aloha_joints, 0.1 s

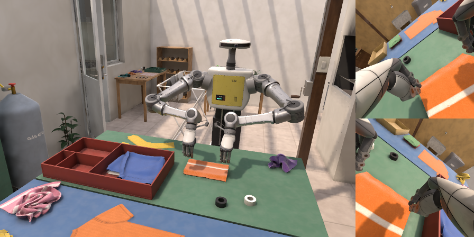R joints 55 48 -70 118 35 -81 82, 614 -133 903, -9 0 -100, 100 1 -9, 0, tips 18 45 135, 25 56 136, 7 54 135, -11 55 131. L joints 71 42 -87 115 39 -77 98, 613 56 904, -9 0 -100, -100 0 9, 0, tips 17 -43 134, 26 -53 135, 6 -54 135, -11 -55 132. Torso joints 750. Base. Camera 1872 161 1595, -90 -27 -34, -29 96 2
[1.232, 0.738, -1.522, 2.012, 0.679, -1.347, 1.704, 0.00, 0.017, -0.043, 0.134, 0.026, -0.053, 0.135, 0.006, -0.054, 0.135, -0.011, -0.055, 0.132, 0.955, 0.846, -1.225, 2.067, 0.608, -1.413, 1.433, 0.00, 0.018, 0.045, 0.135, 0.025, 0.056, 0.136, 0.007, 0.054, 0.135, -0.011, 0.055, 0.131, 0.750, 0.000, 0.000, 0.000]

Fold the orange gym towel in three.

[1.234, 0.737, -1.520, 2.007, 0.687, -1.344, 1.699, 0.00, 0.018, -0.046, 0.132, 0.027, -0.057, 0.136, 0.007, -0.054, 0.135, -0.011, -0.056, 0.132, 0.958, 0.845, -1.224, 2.062, 0.616, -1.412, 1.429, 0.00, 0.018, 0.048, 0.134, 0.024, 0.053, 0.135, 0.007, 0.054, 0.135, -0.011, 0.056, 0.131, 0.750, 0.000, 0.000, 0.000]
